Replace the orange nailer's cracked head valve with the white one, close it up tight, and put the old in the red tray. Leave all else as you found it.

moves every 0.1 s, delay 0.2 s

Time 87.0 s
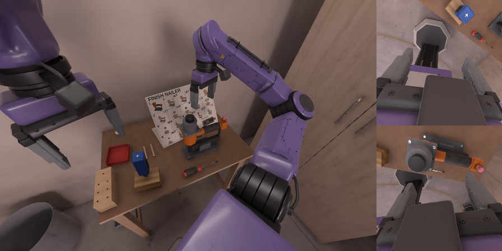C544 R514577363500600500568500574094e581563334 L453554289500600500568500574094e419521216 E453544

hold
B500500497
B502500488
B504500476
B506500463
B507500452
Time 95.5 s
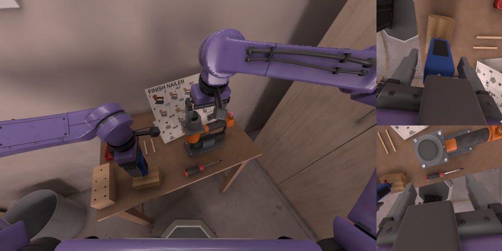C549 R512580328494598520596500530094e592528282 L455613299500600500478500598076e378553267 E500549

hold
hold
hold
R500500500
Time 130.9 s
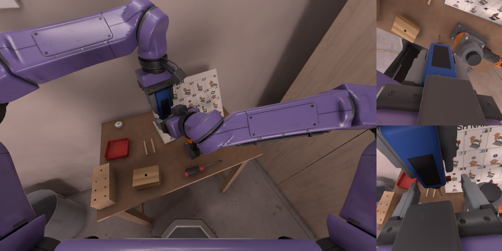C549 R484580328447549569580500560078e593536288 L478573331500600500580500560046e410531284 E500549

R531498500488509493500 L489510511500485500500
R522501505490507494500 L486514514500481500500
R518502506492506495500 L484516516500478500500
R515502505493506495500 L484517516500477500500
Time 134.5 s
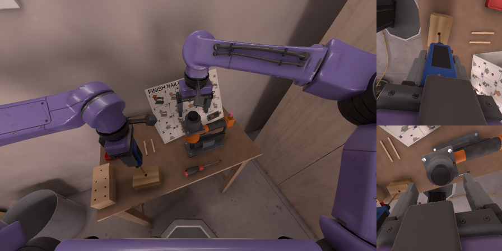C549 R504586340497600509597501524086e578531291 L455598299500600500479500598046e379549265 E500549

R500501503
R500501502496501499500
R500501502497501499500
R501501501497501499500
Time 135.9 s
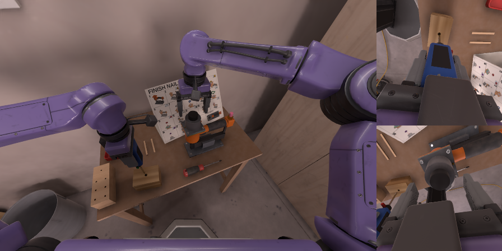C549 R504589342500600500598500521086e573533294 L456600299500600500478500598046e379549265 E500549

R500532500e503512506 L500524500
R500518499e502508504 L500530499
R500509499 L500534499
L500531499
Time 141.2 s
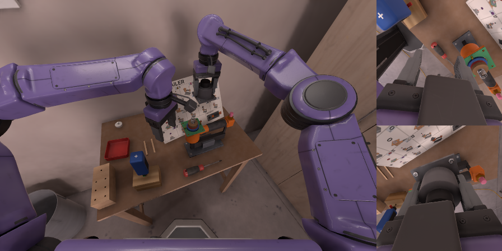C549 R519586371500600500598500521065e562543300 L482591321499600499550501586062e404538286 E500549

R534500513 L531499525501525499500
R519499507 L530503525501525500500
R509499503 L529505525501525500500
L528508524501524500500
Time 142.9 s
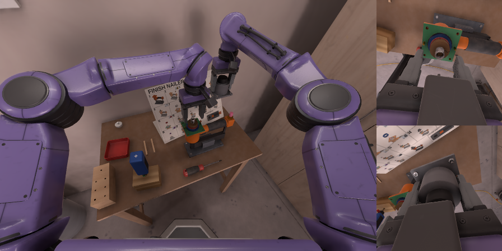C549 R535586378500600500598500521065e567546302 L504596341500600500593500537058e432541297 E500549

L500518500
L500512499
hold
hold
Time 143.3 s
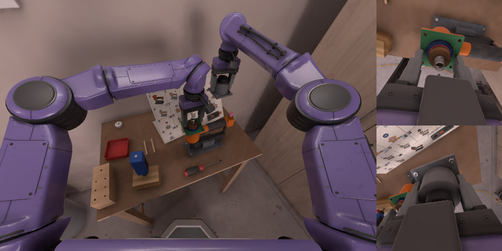C549 R535586378500600500598500521065e567546301 L504603341500600500593500537058e432544299 E500549

hold
hold
L500500500500500500460
L500500500500500500460
L500500500500500500460
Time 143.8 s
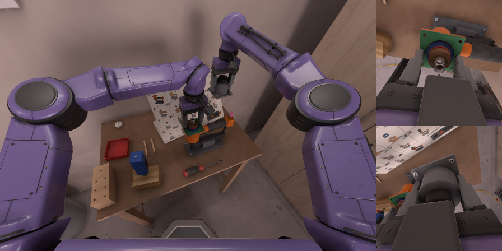C549 R535586378500600500598500521065e567546301 L504604341500600500593500537058e431545299 E500549

L500500499500500500490
L500497499500500500490
L500491499500500500490
L496484498
L489479494
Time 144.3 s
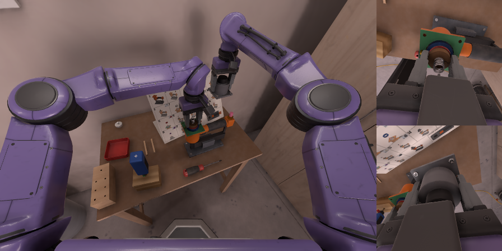C549 R535586378500600500598500521065e567546301 L504604341500600500593500537040e431545299 E500549

L475480488
L457486480
L444500476
L439517476
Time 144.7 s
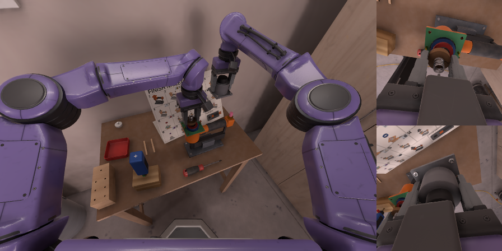C549 R535586378500600500598500521065e567546301 L501598340500600500593500537040e428542297 E500549

L443535480
L452549486
L463560492
L475567497
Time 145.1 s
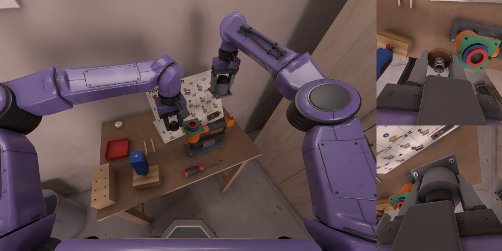C549 R535586378500600500598500521065e567546302 L483601332501600501593499537040e410542292 E500549

L485571501
L493572504
L499569505
L503564506
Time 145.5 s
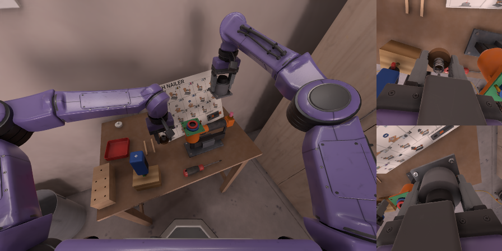C549 R535586378500600500598500521065e567546301 L473622331500600500593500537040e401551291 E500549

L504553505
L504540504
L503529502
L501522501
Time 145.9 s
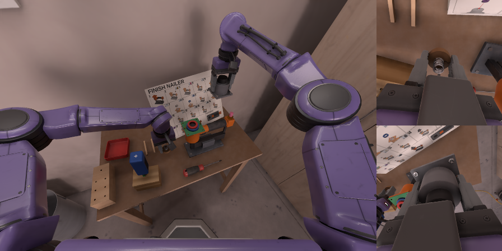C549 R535586378500600500598500521065e567546301 L473644332500600499593501537040e403561295 E500549

L500516500
L500509500
L500504500500500500514
hold
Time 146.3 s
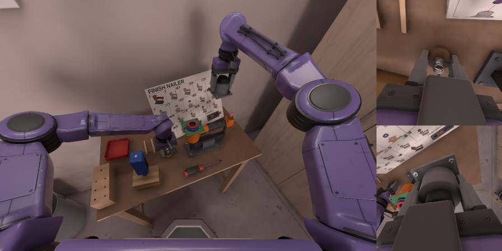C549 R535586378500600500598500521065e567546301 L474652333500600500593500537040e405565297 E500549

hold
hold
L500499500502500500500e497503499
L500497500505500502500
L500495500510500504500
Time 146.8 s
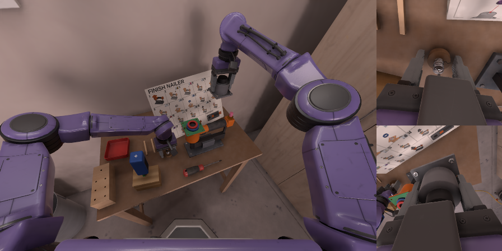C549 R535586378500600500598500521065e567546301 L474654333500600500593500537054e405566297 E500549

L500493501515500506500
L500491502519500507500
L500490502521500508500
L499490502520500507500
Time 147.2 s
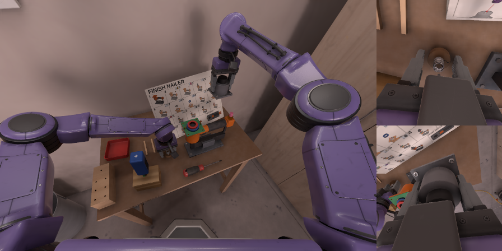C549 R535586378500600500598500521065e567546301 L474653333496600509593500537054e405565297 E500549

L499492501516500506500
L499495501511500504500
L500497500
hold
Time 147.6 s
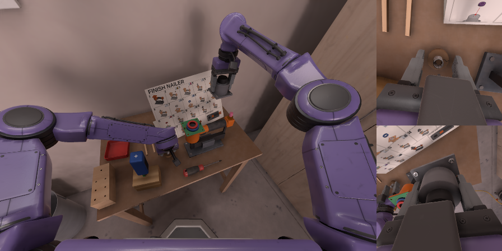C549 R535586378500600500598500521065e567546301 L473650334488595530593500537054e407560297 E500549

hold
hold
L500500500500500500460
L500500500500500500460
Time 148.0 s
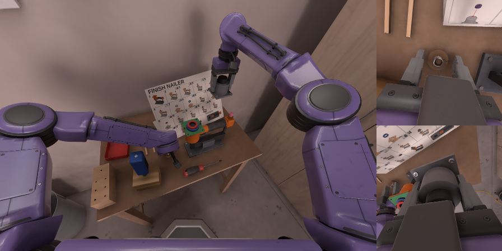C549 R535586378500600500598500521065e567546301 L473649334486593535593500537054e408559297 E500549

L500500500500500500460
L500499500500500500481
hold
hold
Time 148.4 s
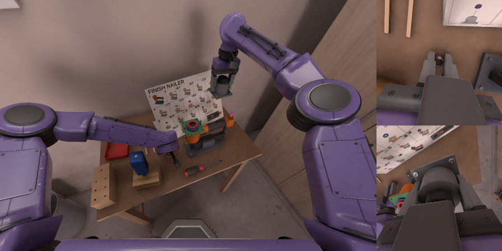C549 R535586378500600500598500521065e567546301 L473649334486593535593500537017e409559297 E500549

L500498499
L500492499
L499484500
L493477503500499500500
L484474507500497500500
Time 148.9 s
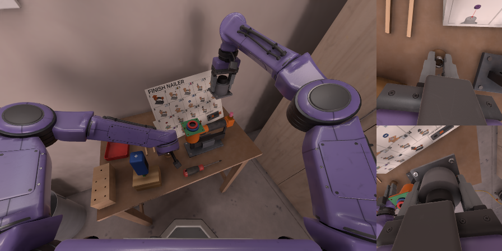C549 R535586378500600500598500521065e567546301 L473648334486593535593500537017e408558297 E500549

L469476515500495500500
L456479522500493500500
L446483528500492500500
L442487531500491501500e469501478
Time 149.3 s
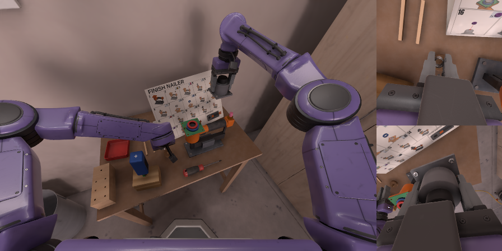C549 R535586378500600500598500521065e567546302 L467640337485593535592499540017e404554294 E500549

L441492532500491501500
L440496534500491501500
L440499535500491501500
L441501536500491500500
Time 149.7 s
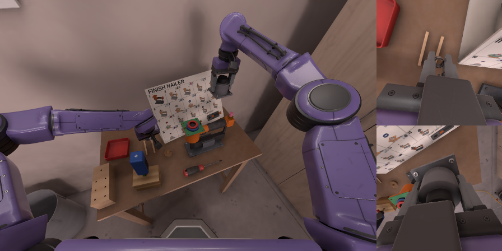C549 R535586378500600500598500521065e567546301 L449636347482593533587500549017e394554287 E500549

L442504536500491500500
L442506536500491500500
L442507536500491500500
L442508537501491501500
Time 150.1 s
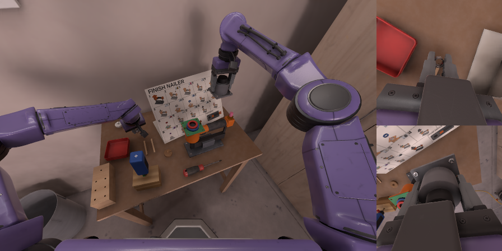C549 R535586378500600500598500521065e567546301 L429636358479593530582500557017e389556283 E500549

L443509537501491501500
L444509537501491501500
L446509536501492500500
L450508533501492500500
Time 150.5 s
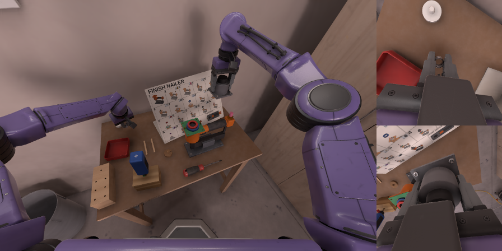C549 R535586378500600500598500521065e567546301 L410639370476593528575500566017e389559283 E500549

L459506527501494500500
L470504520501495501500
L484501512
hold
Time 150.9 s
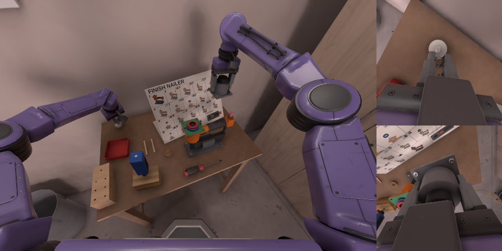C549 R535586378500600500598500521065e567546301 L394642380473593525569500572017e392564288 E500549

L499499502
L500500500500500500500
hold
hold
L501504499
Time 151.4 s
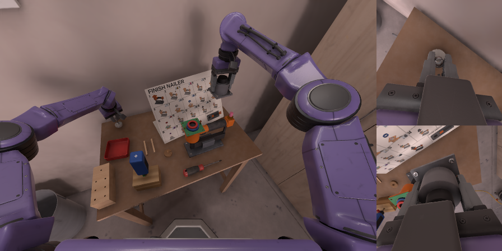C549 R535586378500600500598500521065e567546301 L391642383472593526568500573017e394566289 E500549

L501509498
L501513498
L500514498
L500513499
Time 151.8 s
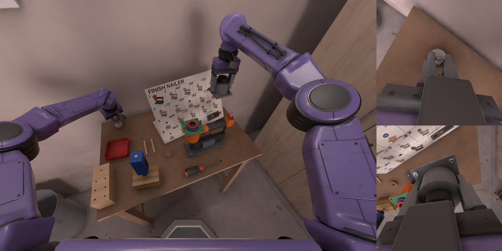C549 R535586378500600500598500521065e567546301 L391644382472593525568500573017e394566290 E500549

L500511499
L500508500
L500504500500500500539
hold
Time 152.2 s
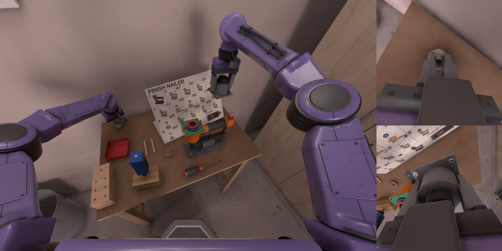C549 R535586378500600500598500521065e567546301 L391648382472593525568500573017e394568290 E500549

hold
hold
hold
L500503500
